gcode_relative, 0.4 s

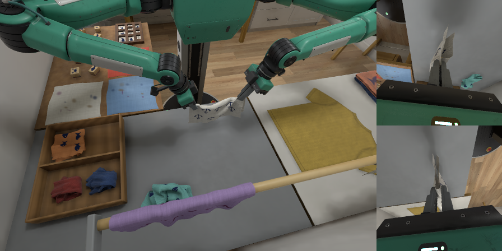R 419 -145 175, 1 42 -91, -100 1 -1, 10. L 420 56 178, 1 -43 -91, 100 1 0, 2. Base. Camera 826 -283 719, -50 15 -85, 24 97 3

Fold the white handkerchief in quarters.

T1 G91 G1 X-5.2 Y-0.3 Z-16.2 A0.5 B0.3 C0.0 S1.2
T2 G91 G1 X-4.9 Y-0.3 Z-15.6 A-0.2 B0.4 C0.0 S0.6
